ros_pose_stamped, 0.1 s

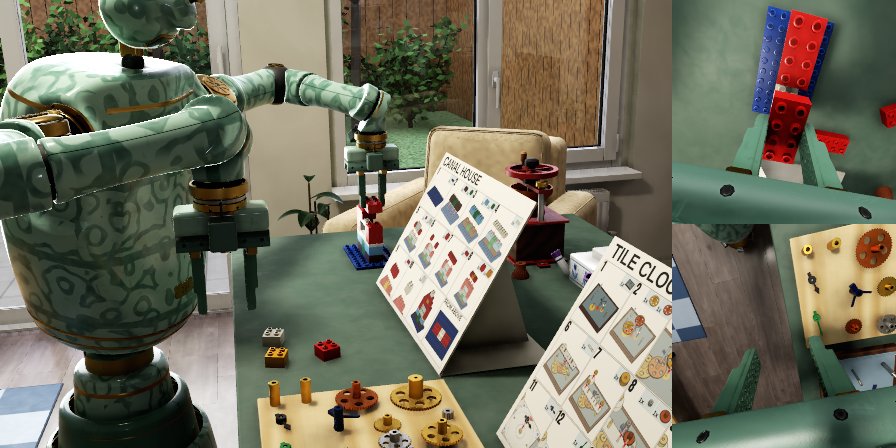R 421 -319 210, -2 0 -100, 86 50 -1, 48. L 366 449 140, -1 1 -100, 87 49 -1, 30. Base. Camera 870 -1111 560, -34 90 -27, 94 34 -4
right_pose: {position: {x: 0.4210, y: -0.3190, z: 0.2101}, orientation: {x: -0.498, y: -0.867, z: 0.005, w: 0.006}}
right_gripper: {position: 0.0484}
left_pose: {position: {x: 0.3656, y: 0.4489, z: 0.1401}, orientation: {x: -0.503, y: -0.864, z: -0.001, w: 0.008}}
left_gripper: {position: 0.0304}
base: {forward: 0.0000, left: 0.0000, turn_left: 0.000}

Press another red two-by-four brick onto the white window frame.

right_pose: {position: {x: 0.4212, y: -0.3191, z: 0.2101}, orientation: {x: -0.498, y: -0.867, z: 0.004, w: 0.006}}
left_pose: {position: {x: 0.3649, y: 0.4491, z: 0.1277}, orientation: {x: -0.503, y: -0.865, z: 0.001, w: 0.002}}
left_gripper: {position: 0.0002}
base: {forward: -0.0001, left: 0.0000, turn_left: -0.001}
